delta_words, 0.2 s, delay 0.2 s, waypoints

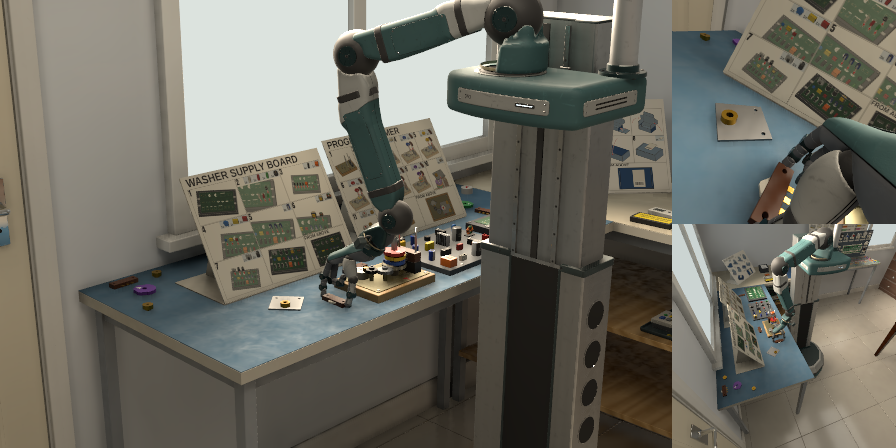R -6 830 2060, -20 96 -19, -68 0 73, 44, tips 15 5 124, 15 85 125, 7 44 74. Base. Camera 1625, 0 31 95, 100 1 0

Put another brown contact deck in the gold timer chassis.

R up 9 tipaway 0 close 15t500509500i501491500m500500496 B500500500
